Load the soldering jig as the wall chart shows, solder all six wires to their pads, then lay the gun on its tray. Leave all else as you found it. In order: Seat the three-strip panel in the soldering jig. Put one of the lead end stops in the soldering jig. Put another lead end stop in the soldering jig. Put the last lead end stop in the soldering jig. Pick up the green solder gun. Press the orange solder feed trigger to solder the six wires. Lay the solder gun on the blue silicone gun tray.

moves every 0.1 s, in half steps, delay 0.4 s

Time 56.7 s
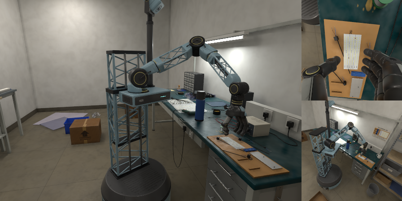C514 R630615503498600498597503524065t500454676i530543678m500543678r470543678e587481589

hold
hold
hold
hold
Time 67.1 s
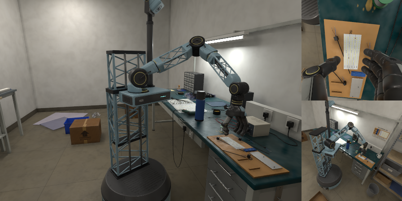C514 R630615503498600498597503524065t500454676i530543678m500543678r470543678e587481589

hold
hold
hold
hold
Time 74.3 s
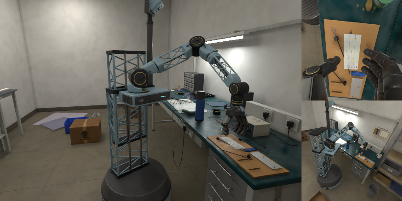C514 R630615503498600498597503524065t500454676i530543678m500543678r470543678e587481589

hold
hold
hold
hold
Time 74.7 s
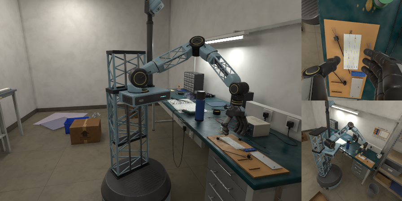C514 R630615503498600498597503524065t500454676i530543678m500543678r470543678e587481589

hold
hold
hold
hold
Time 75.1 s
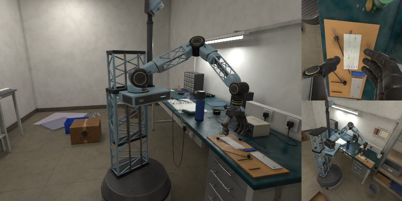C514 R630615503498600498597503524065t500454676i530543678m500543678r470543678e587481589

hold
hold
hold
hold
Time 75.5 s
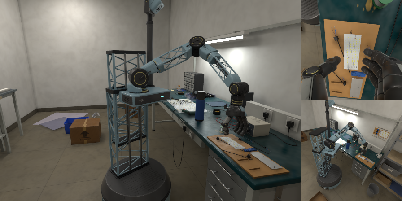C514 R630615503498600498597503524065t500454676i530543678m500543678r470543678e587481589

hold
hold
hold
hold
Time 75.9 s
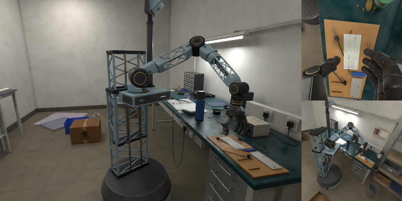C514 R630615503498600498597503524065t500454676i530543678m500543678r470543678e587481589

hold
hold
hold
hold
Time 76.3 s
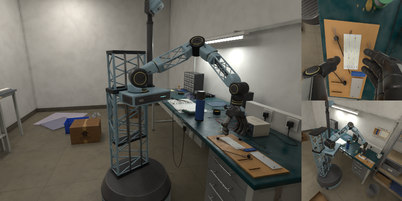C514 R630615503498600498597503524065t500454676i530543678m500543678r470543678e587481589

hold
hold
hold
hold
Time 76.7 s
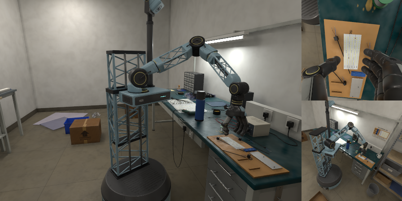C514 R630615503498600498597503524065t500454676i530543678m500543678r470543678e587481589

hold
hold
hold
hold
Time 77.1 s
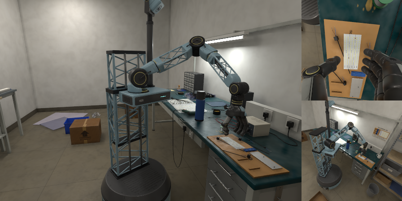C514 R630615503498600498597503524065t500454676i530543678m500543678r470543678e587481589

hold
hold
hold
hold
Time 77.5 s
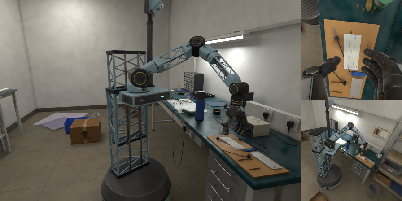C514 R630615503498600498597503524065t500454676i530543678m500543678r470543678e587481589

hold
hold
hold
hold
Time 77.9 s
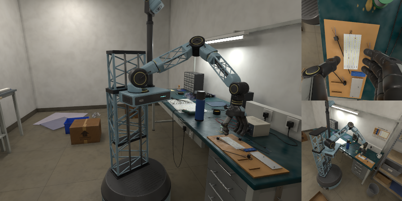C514 R630615503498600498597503524065t500454676i530543678m500543678r470543678e587481589

hold
hold
hold
hold
